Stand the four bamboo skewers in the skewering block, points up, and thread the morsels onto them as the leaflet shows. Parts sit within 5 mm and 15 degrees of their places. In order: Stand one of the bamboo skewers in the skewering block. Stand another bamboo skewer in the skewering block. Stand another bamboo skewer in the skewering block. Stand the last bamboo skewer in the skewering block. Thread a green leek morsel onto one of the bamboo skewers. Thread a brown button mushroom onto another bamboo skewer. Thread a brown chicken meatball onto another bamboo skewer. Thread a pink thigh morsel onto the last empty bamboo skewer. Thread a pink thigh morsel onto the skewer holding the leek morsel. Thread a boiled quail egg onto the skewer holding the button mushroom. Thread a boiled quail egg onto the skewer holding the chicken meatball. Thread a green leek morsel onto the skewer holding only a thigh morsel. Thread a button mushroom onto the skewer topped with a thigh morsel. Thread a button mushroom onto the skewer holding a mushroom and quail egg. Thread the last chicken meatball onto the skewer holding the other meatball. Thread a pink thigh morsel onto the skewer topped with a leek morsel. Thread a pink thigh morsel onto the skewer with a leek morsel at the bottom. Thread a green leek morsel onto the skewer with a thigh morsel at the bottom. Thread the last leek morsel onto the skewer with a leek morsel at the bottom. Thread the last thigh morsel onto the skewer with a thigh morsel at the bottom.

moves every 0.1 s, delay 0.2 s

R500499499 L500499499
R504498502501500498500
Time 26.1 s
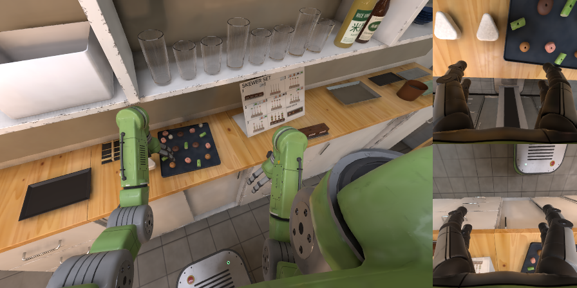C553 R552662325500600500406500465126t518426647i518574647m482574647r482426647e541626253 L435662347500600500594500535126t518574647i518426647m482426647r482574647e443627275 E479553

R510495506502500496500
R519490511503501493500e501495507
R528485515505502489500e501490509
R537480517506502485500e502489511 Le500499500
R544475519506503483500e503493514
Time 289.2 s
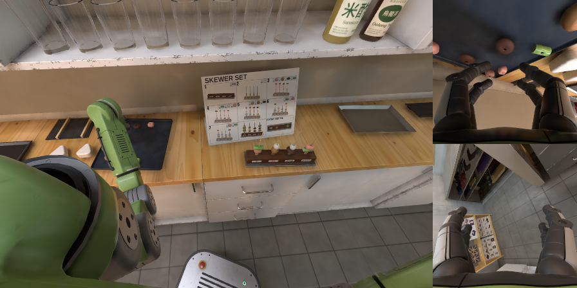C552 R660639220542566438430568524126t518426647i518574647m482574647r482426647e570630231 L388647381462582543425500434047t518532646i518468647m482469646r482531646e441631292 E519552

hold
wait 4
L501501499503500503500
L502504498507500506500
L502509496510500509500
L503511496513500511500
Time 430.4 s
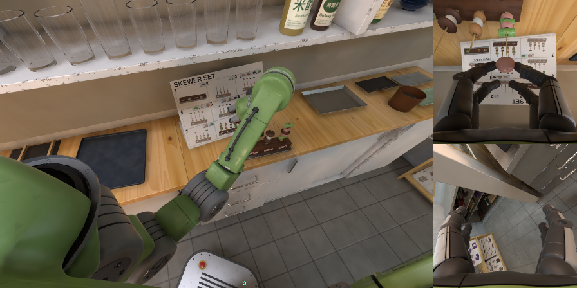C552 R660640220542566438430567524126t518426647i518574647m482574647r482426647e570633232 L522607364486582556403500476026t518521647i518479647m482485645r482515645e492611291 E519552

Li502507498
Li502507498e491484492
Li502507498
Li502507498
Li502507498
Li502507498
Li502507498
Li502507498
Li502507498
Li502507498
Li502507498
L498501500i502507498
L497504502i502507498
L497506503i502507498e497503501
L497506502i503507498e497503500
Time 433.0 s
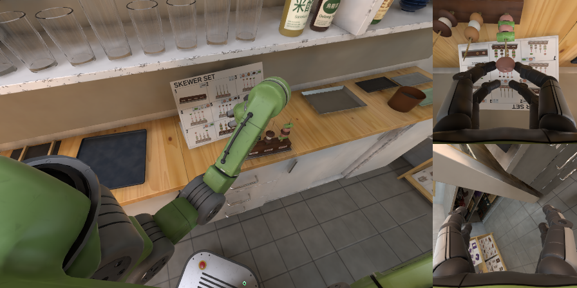C552 R660640220542566438430567524126t518426647i518574647m482574647r482426647e570633232 L522613365486582556403500476026t518521647i518479647m482485645r482515645e490615290 E519552

L499519497i503507498e495512495
L499524497i503507498e493512491
L499524497t500498499i501503499e494513492
Re501501501 L499518497t500501500i500501500e497512496
L499509499i500499500m500499500r500501500
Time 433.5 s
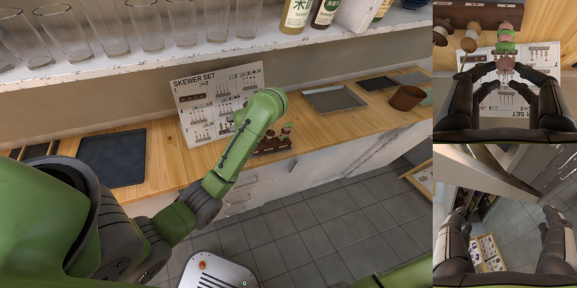C552 R660639220542566438430567524126t518426647i518574647m482574647r482426647e570633232 L522621364486582556403500476026t518521647i518479647m482485645r482515645e488618288 E519552

Lt500501500i500498500m500498500r500502500
L499500499t500502500i500497500m500497500r500503500
Lt500503500i500497500m500496500r500504500
Lt500505500i500494500m500491501r500509501
Lm500491502r500509502
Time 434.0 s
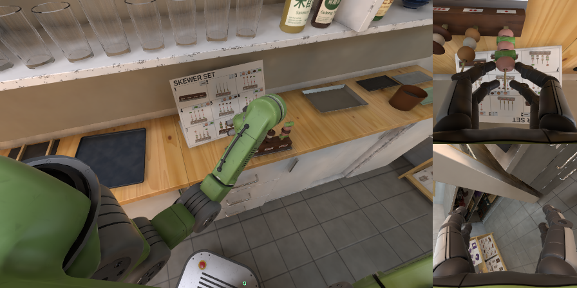C552 R660638220542566438430567524126t518426647i518574647m482574647r482426647e570633232 L522623364486582556403500476031t518524647i518476647m482483645r482517645e487620287 E519552

Li500497500m500492502r500508502
Lm500495501
hold
hold
L501496491r500501500
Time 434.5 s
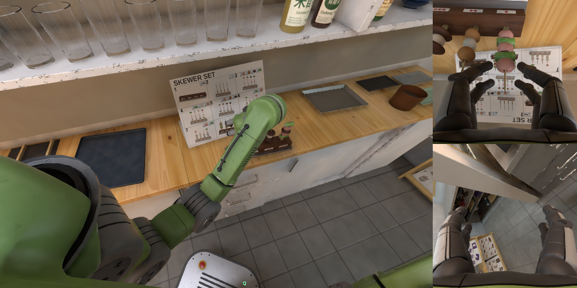C552 R660638220542566438430567524126t518426647i518574647m482574647r482426647e570633232 L522623364486582556403500476041t518528647i518471647m482473647r482527647e487620287 E519552

L503493481
L506489470
Re500501500 L508485464e497486481
Re499501500 L509482462e495478479
L508481465
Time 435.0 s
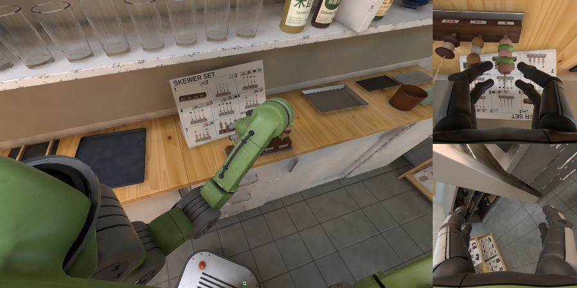C552 R660638220542566438430567524126t518426647i518574647m482574647r482426647e570633232 L524620355487582556403500476041t518528647i518471647m482472647r482528647e487619283 E519552

L506484472
Re501501500 L504486481499500500500e497480490
L503491488
L501494493
L500497496
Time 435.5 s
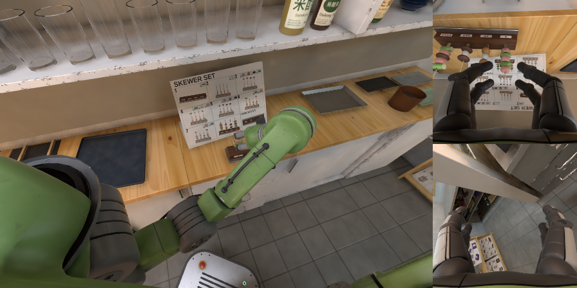C552 R660640220542566438430568524126t518426647i518574647m482574647r482426647e571635232 L528613341487582556403500477041t518528647i518471647m482472647r482528647e485611274 E519552

hold
hold
hold
hold
hold
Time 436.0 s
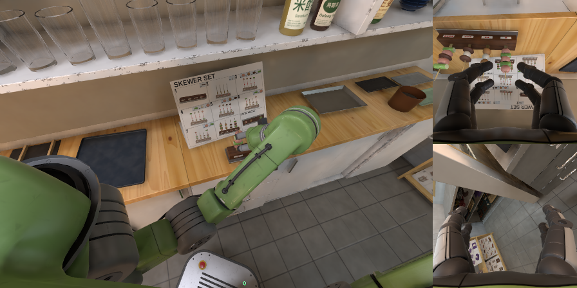C552 R660640220542566438430567524126t518426647i518574647m482574647r482426647e571635232 L529613339486582556403500476041t518528647i518471647m482472647r482528647e485609273 E519552

hold
hold
hold
hold
hold
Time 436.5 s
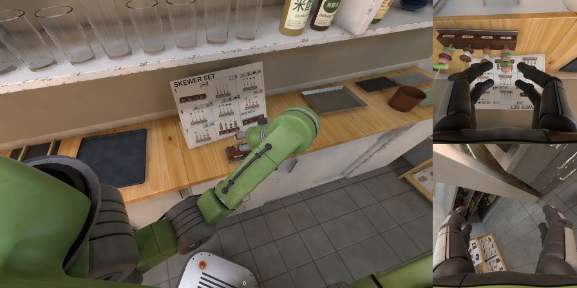C552 R660640220542566438430567524126t518426647i518574647m482574647r482426647e571635232 L529613339486582556403500476041t518528647i518471647m482472647r482528647e485609273 E519552

done
